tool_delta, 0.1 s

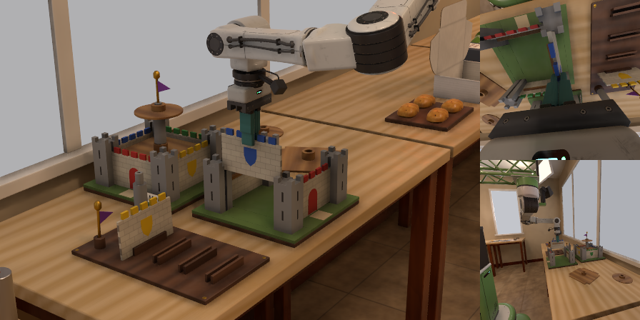R 10 567 1622, 0 100 0, -60 0 -80, 5. Base. Camera 771, -1 35 93, 100 2 0

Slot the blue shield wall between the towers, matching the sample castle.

R501500524500500500495 B500500500
